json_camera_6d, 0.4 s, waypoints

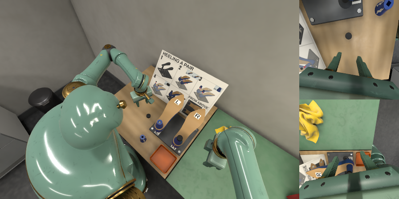R 240 224 554, 2 52 86, -50 75 -44, 66. L -44 21 832, 1 52 85, -90 37 -22, 47. Base. Camera 1622, -1 -52 -85
{"right": {"position": [0.240, 0.224, 0.554], "rotation": [0.867, 0.417, -0.273, -0.498, 0.747, -0.441], "gripper": 0.066}, "left": {"position": [-0.044, 0.021, 0.832], "rotation": [0.429, 0.767, -0.477, -0.903, 0.371, -0.216], "gripper": 0.047}, "base": [0.000, 0.000, 0.000]}

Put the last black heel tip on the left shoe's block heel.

{"right": {"position": [0.240, 0.224, 0.555], "rotation": [0.866, 0.417, -0.275, -0.499, 0.746, -0.441], "gripper": 0.066}, "left": {"position": [-0.008, 0.074, 0.840], "rotation": [0.737, 0.570, -0.365, -0.676, 0.635, -0.374], "gripper": 0.046}, "base": [0.000, 0.000, 0.000]}
